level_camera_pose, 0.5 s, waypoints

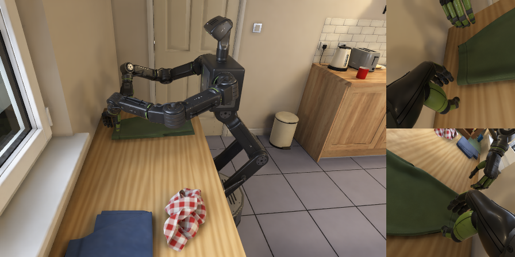R -341 651 1347, 1 100 0, 14 0 -99, 41, tips 15 21 124, 21 76 125, 4 78 125, -13 78 122, -28 80 110. L -370 668 1106, 0 100 0, 57 0 -82, 40, tips 15 -22 123, 21 -76 125, 4 -78 125, -13 -78 121, -28 -80 110. Base. Camera 1574, 3 51 86, 100 -5 0
R415663587501600500514500401041t500500500i500500500m500500500r500500500l500500500 L408667527500600500557500418040t500500500i500500500m500500500r500500500l500500500 B500500500

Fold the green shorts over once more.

R397675580499600501496501400040t500498500i500499500m500496500r500497500l500497500 L403675537500600500537500407037t500497501i500503500m500502500r500503500l500503500
